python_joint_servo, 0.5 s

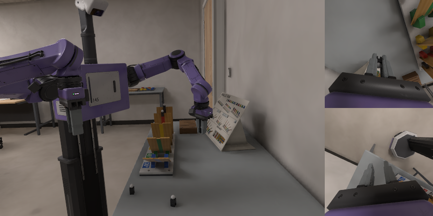R joints 155 87 41 128 59 126 106, 371 -340 300, 0 0 -100, -94 33 0, 30. L joints 115 39 47 97 79 88 -83, 505 251 150, -9 18 -98, -96 25 13, 15. Torso joints 818. Base. Camera 940 -719 472, -55 81 -19, 83 55 -5
right.servo_j([2.710, 1.510, 0.722, 2.235, 1.025, 2.194, 1.855])
right.gripper.move(0.030)
left.servo_j([2.014, 0.680, 0.823, 1.696, 1.372, 1.540, -1.453])
left.gripper.move(0.015)
torso.move(0.818)
base.move(0.000, 0.000, 0.000)

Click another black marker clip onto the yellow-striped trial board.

right.servo_j([2.710, 1.510, 0.723, 2.235, 1.025, 2.193, 1.856])
left.servo_j([2.210, 0.495, 0.857, 2.012, 1.463, 1.824, -1.835])
left.gripper.move(0.000)
